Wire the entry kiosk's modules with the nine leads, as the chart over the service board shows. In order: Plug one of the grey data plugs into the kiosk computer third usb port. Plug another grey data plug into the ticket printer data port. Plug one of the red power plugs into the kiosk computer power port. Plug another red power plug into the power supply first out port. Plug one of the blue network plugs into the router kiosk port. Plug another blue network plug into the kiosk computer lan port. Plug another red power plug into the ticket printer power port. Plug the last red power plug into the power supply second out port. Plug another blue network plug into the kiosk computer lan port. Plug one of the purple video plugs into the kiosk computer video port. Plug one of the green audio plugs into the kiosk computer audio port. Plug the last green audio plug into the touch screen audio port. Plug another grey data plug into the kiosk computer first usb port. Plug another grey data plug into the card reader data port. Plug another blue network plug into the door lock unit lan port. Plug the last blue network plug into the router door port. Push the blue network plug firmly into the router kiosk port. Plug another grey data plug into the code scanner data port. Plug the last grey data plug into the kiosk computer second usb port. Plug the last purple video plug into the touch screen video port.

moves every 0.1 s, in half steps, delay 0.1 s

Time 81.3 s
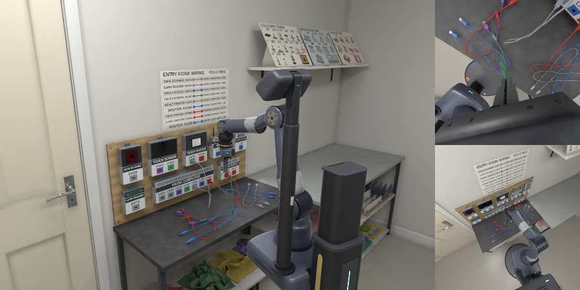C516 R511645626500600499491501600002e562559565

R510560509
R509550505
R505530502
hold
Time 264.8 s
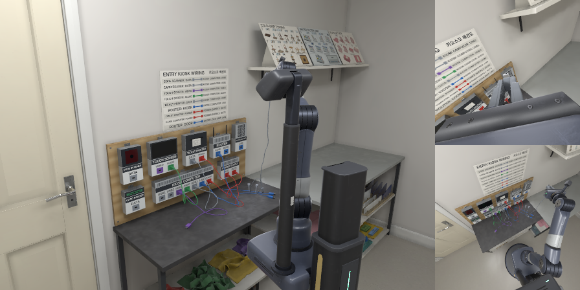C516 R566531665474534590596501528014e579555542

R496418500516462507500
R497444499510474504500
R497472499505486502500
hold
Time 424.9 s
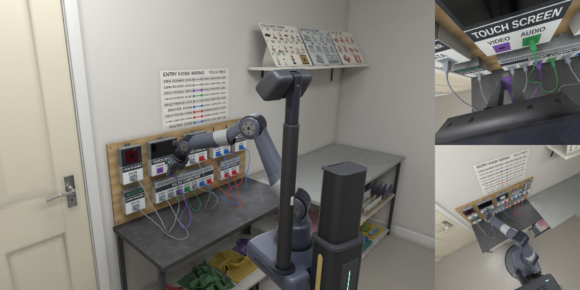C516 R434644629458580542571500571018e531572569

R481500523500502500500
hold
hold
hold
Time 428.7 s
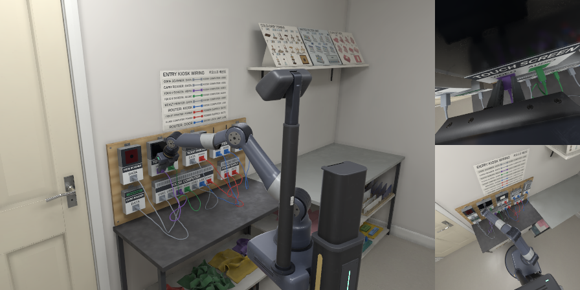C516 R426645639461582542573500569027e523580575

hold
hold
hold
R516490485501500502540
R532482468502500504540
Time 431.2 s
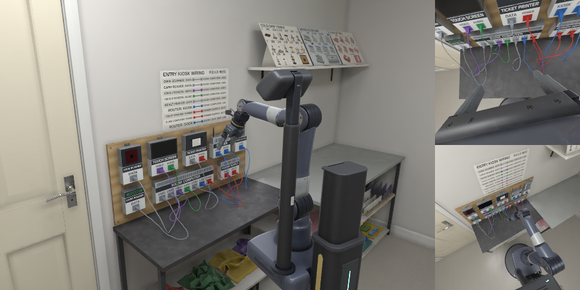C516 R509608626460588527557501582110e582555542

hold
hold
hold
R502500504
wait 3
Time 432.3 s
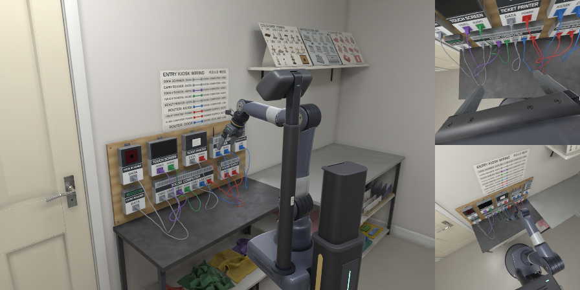C516 R509608627461588527557501582110e582555542

hold
hold
hold
hold
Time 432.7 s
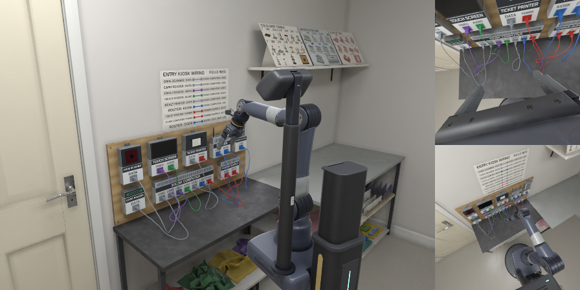C516 R509608627461588527557501582110e582555542

done
